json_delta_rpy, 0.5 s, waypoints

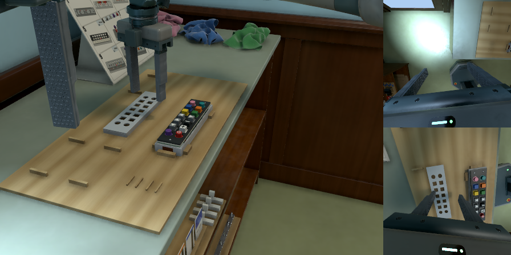R 622 -324 72, -1 1 -100, -90 44 1, 74. L 540 260 283, 0 0 -100, 0 -100 0, 128. Base. Camera 358 489 459, 16 -85 -50, -98 -19 1

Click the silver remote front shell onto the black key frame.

{"right": {"position": {"x": 29.4, "y": 5.0, "z": -10.0}, "rotation": {"roll": -0.2, "pitch": -0.5, "yaw": 16.9}}, "left": {"position": {"x": -0.3, "y": 0.1, "z": 0.0}, "rotation": {"roll": -0.1, "pitch": 0.0, "yaw": 0.0}}, "base": {"forward": 0.1, "left": 0.1, "turn_left": 0.0}}
